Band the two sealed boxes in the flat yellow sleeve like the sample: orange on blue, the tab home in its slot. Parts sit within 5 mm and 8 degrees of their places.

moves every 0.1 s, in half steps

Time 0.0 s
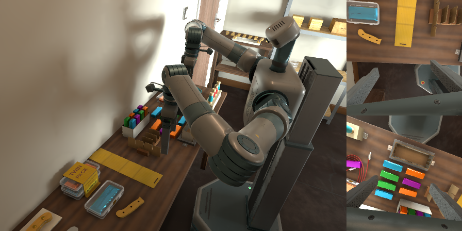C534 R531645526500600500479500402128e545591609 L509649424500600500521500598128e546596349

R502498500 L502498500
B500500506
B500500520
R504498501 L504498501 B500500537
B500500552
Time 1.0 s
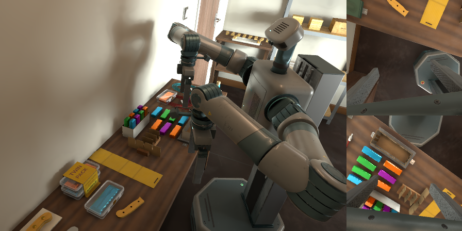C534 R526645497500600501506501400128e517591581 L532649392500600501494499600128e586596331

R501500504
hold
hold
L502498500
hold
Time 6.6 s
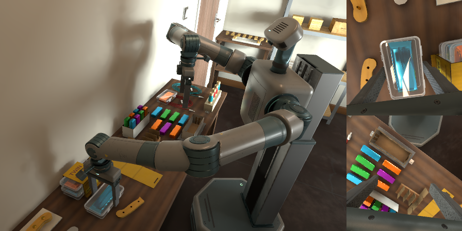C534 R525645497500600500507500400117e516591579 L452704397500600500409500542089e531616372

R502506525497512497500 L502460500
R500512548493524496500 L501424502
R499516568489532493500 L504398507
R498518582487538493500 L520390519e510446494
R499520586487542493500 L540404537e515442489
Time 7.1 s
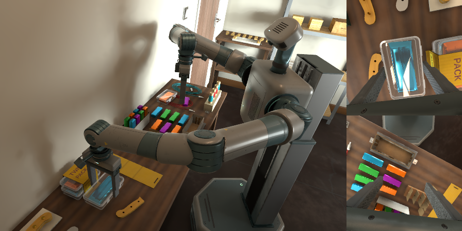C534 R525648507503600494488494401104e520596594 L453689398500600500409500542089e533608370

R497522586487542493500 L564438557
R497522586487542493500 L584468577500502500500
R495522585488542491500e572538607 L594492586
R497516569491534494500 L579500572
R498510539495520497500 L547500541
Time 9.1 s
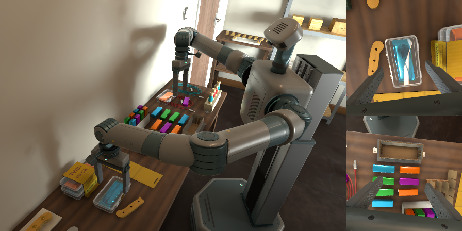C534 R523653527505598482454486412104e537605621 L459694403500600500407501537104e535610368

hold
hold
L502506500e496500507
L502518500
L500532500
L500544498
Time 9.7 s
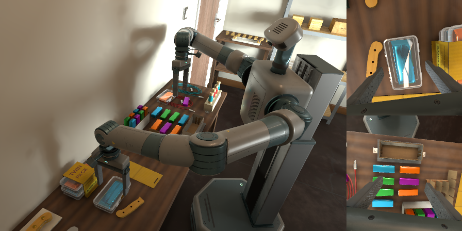C534 R523653528505598482454486412104e537605621 L458697403500600499407500537104e534611368

L499544498
L500538498
L500522500
L502512500
hold
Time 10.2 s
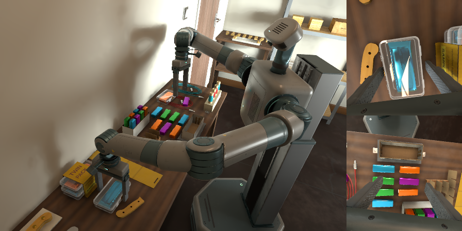C534 R523653528505598482454486412104e537605621 L458704403500600500407500537104e533615369

hold
L502498500502500500482
hold
hold
hold
R501500502 L502496500
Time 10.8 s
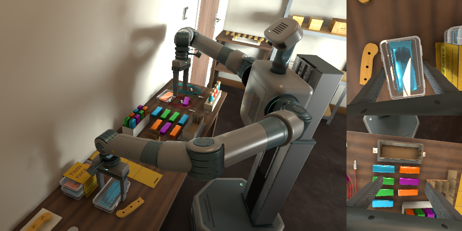C534 R523653528505598482454486412104e537605621 L458705403500600500407500537089e533616369

R501502511498506500500 L502480500
R500506525497512497500 L502458500
R499510545493524496500 L502420500e504456501
R498514565489532493500 L507394504
R496518580487540493500 L524390520500502500500
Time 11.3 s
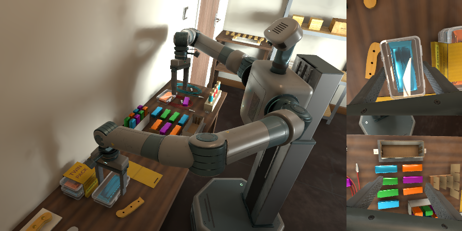C534 R523655534505597477443484419104e544608629 L458693403500600500407500537089e535609368

R497520586487542493500 L547408541
R495520583487542493500 L571444561498504500500
R493520583487542493500 L588474576498506500500
R493520583487542493500 L598492587500506500500e510480492
R493522585490542491500 L599500589502506499500e507480498
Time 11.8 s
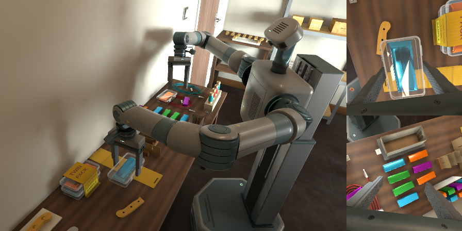C534 R521660553502594466419481444104e567615645 L473681417499600499409500540089e539600364

R493520583490542491500 L596514584502506499500e499490504
R493520583487542493500 L584536575500506498500
R492520582487542493500 L559570552
R493522585487542493500 L532596529
R491520584489542493500 L515594508
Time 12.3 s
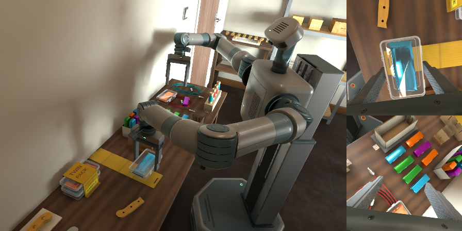C534 R519665573496590457405483475104e588618653 L489692431500600499410500544089e537603365

R491520584489542493500 L506570501
R493518583490542491500 L504536499
R493520585488542491500
R493520585487542493500 L502502499
R491520586487542493500
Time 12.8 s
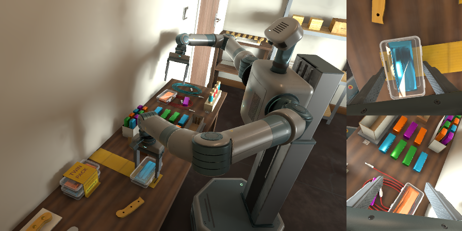C534 R517670592487586451401489508104e605619655 L489701432500600500410500544089e536609366

R491518584487542493500e548502504
R491522584489542493500e543506503 Le497496505
R491534584489542493500
R492550580489540493500
R494578563491532494500
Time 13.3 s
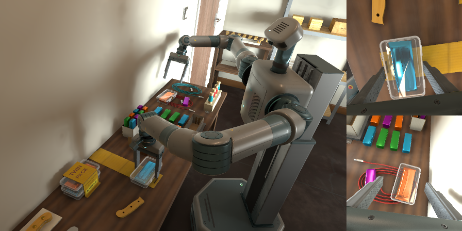C534 R514677611475582449408498540104e616619656 L489701432500600500410500544089e536608366

R498596539495520497500
R499588518
R500564506
R502534500
hold
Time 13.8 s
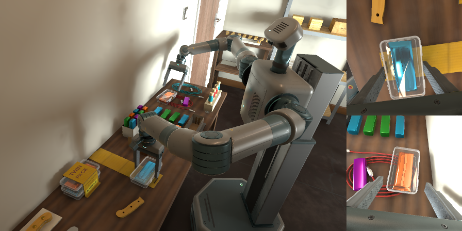C534 R514694617472582449412500548104e615619656 L489702432500600500410500544089e536608366

hold
hold
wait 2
R503494497
R503494495 L501498496
hold
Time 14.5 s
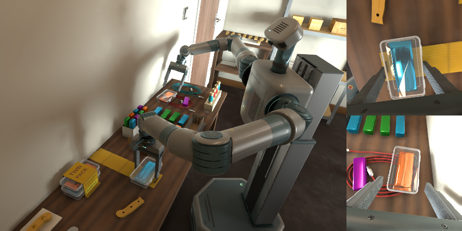C534 R514694616472582449412500548104e616619656 L489701432500600500410500544089e536608366

hold
hold
R504504501
R507512504
R507528504 L502502499
R506540501 L500508498
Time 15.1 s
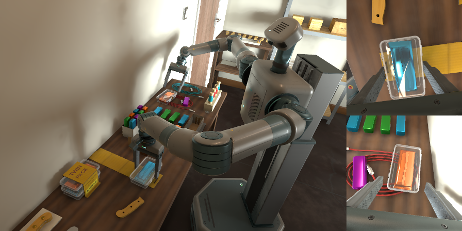C534 R515697617472582449412500548104e616619656 L489702431500600500410500544089e536608366

R502542500 L500512498
R502536500 L500512498
R502524500 L500508498
R502512499
hold
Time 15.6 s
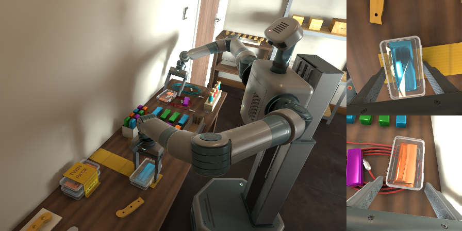C534 R515704617472582449412500548104e614620656 L489704431500600500410500544089e536609366

hold
hold
R502498499500500500481 L502502499500500500515
hold
hold
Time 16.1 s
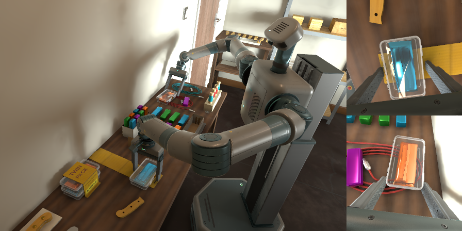C534 R515704617472582449412500548088e613620656 L489704431500600500410500544104e536610366

hold
R502488499 L502488499500500500496
R502472499 L500472498
R500442498 L500444498
R500410498e518500502 L502412499
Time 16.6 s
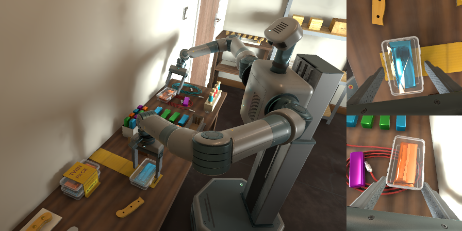C534 R515699617472582450412500548089e615619656 L489698431500600500410500544100e537608365

R501386494e518500501 L498394500500506502500e510444501
R501374490e513500499 L488390505500514502500e506440510
R500388469e500498500 L472408512499524504500
R495418437 L458436518499534506500
R490450402 L449466522499540506500
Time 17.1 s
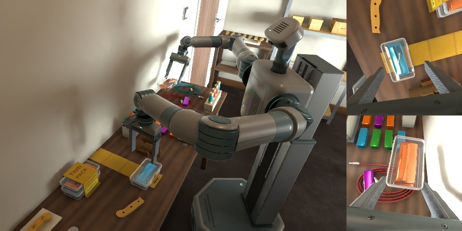C534 R514676610472582450412500548089e618619656 L483678434497600499418498558100e537597367

R487476381 L447484524498542508500
R487490371498498500500 L447494524498544508500
R488496369 L447496524498544508500
R488496369 L448498526498544508500
R488496369500498502500 L448500526498544510500
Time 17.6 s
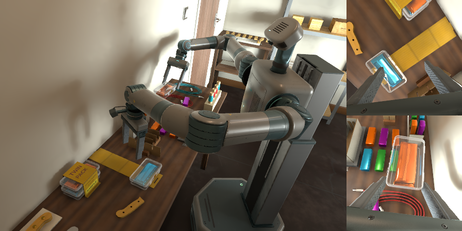C534 R510674582473582450412500548089e606619655 L471677440492600500442496582100e532598375

R488496367 L449500524498544510500
R488496367 L447498524498542510500
R488496369498498500500 L447498524498542508500e478508540
R488496369e386506471 L446498526498544508500
R488496369e379502463 L446498526498544508500
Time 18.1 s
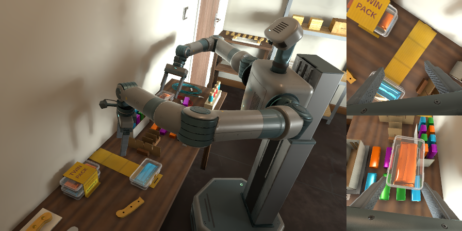C534 R507674553474582450412500547089e584621651 L458677446486599502474495596100e527600383

R488496369498498501500 L448498526498544510500
R488496369 L449498524498544510500
R488496369 L449496524498544510500
R488496369 L448498526498544508500
R488498369e377502417 L448500526498542508500
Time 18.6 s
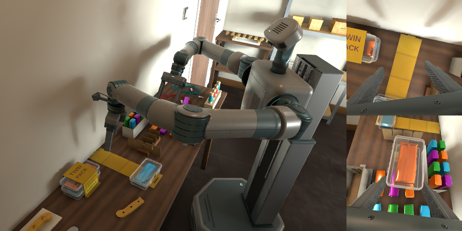C534 R504674524474582449411500546089e556622639 L446678452482598505508496600100e523604391

R488496369500498500500 L448502528498542508500e481516549
R488496369 L448506528498544510500
R490494369500498502500 L446522527498542510500
R490498369 L446550527498538508500
R488498369498498501500 L451576523499530506500
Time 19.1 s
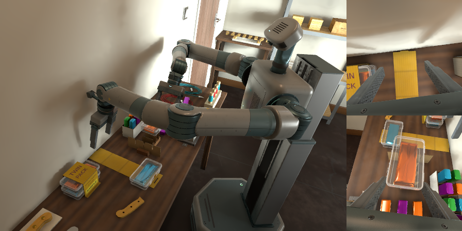C534 R501674495474582449411500545089e530622615 L433683458479597510539499592100e519609402

R488498369 L463598517
R488496369e428504377 L477598511
R488494369e437502375 L488578507
R487494371e446500373 L495548503
R489496371e454502373 L500522502
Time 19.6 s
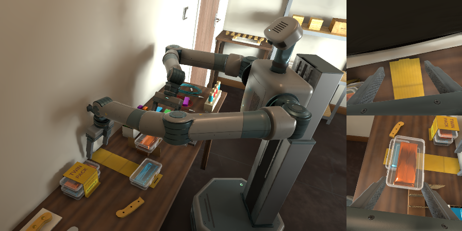C534 R497674465475582449411501545089e514622587 L428701460479597511544500590100e516622411

R488506375500498502500e463506379
R488518384
R491544407
R496574441
R499578473
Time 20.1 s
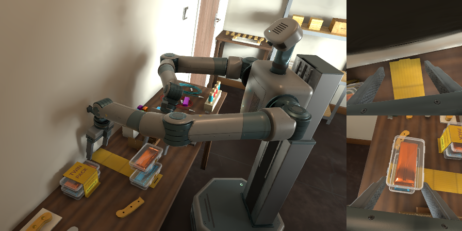C534 R495683444475582449410500544089e508627564 L428702460478597511544500590100e516623411

R501552494
hold
R501502502
hold
hold
hold
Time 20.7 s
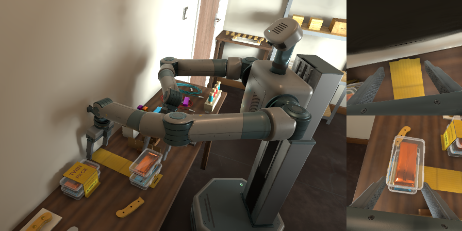C534 R495688443475582449410500544089e508632563 L428702460478597511544500590100e516623411

hold
R501498504 L503496503
hold
hold
L504498501
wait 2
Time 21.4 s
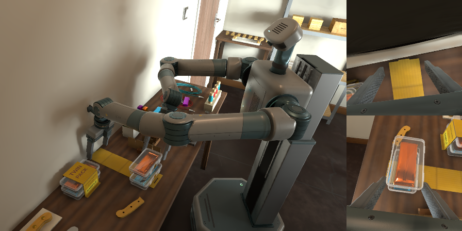C534 R495688444475582449410500544089e509632563 L428702461478597511544500590100e516623411

R504514501
R504528501
R502528500
hold
hold
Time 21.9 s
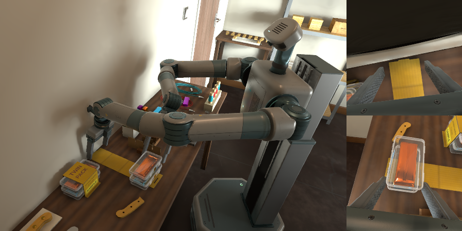C534 R495693444475582449410500544089e509636563 L428702461478597511544500590100e516623411

hold
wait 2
R506506500e501504504 L501506502
R508514500e502510500 L499514504
R508514500e502510500 L499522506
R506508501e501506502 L497524505
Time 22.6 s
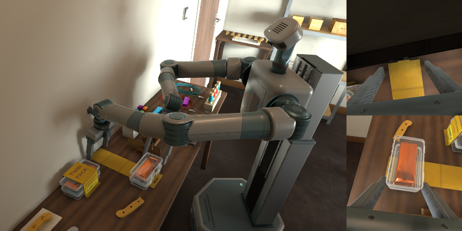C534 R496695444475582449410500544089e509636563 L428705461479597511544500590100e516625412

L499520504
L501510502
hold
hold
L502498499
hold
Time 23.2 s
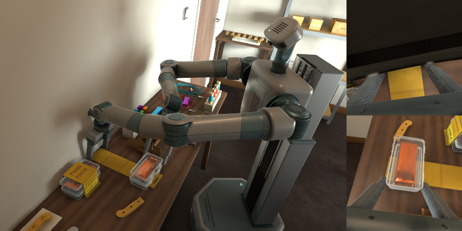C534 R496695444475582448410500544089e509637564 L427707462478597511544500590100e516626414

hold
L504500501
hold
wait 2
L502498500500500500482
R502500500 L502496500
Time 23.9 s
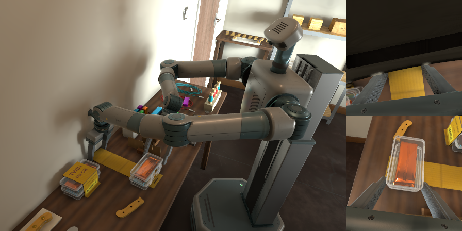C534 R496695444475582448410500544089e509637564 L427707461478597510544500590083e516627414

L504486501
L504468499
Re500502500 L509438496e501464486
L517412492e504448476
R502500500 L528392486e507432463
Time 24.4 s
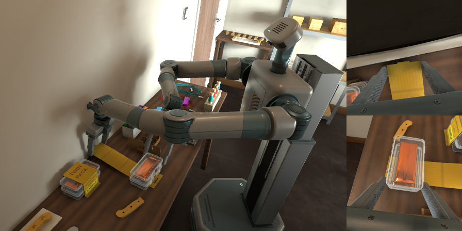C534 R496695444475582448410500544089e509637564 L429696461478597511544500590084e516621411

L540384481
L549382477500500500500
L558386473
L568392470500500502500e530434429
L575398465e538436425
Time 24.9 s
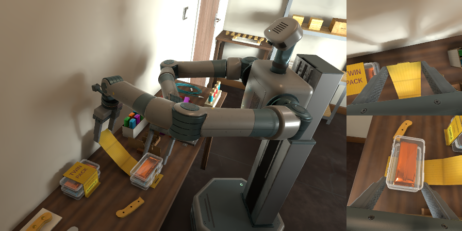C534 R496695444475582448410500544089e509637564 L440671455477597511544500590084e521604396

L585408459e543444420
L589418457502500500500e548450417
L597430452
L603440450502500500500
L608452447
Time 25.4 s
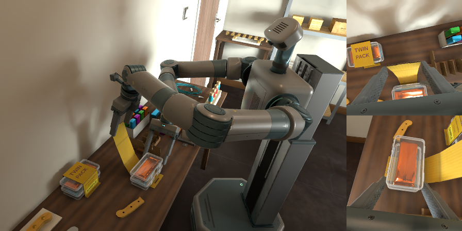C534 R496695444475582448410500544089e509637564 L461654445475596512544500590084e533592375

L613466446500500500500e567480414
L615480445
L617492445
L615508445
L613522446499502498500
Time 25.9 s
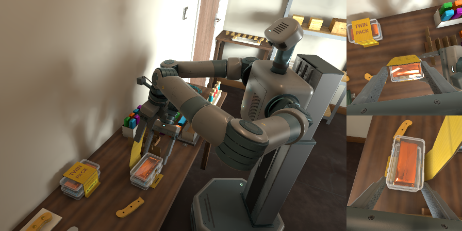C534 R496695444475582448410500544089e509637564 L487651433474596513543500590084e550590356

L610540447e570524429
L606554448e568532435
L596570454e562540441
L587584458e556550448
L573598465e546554458
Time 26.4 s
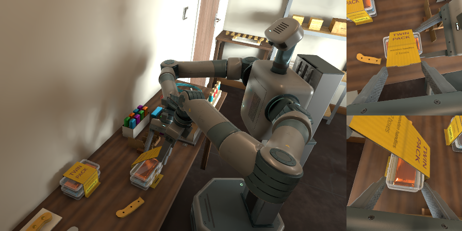C534 R496695444475582448410500544089e509637564 L508665422474596513544500590084e566598340

L561608472e536558466
L544616480e520560478
L532620487e507562487
L516616496e495558495
R502500500500500500539 L501606502e482552506
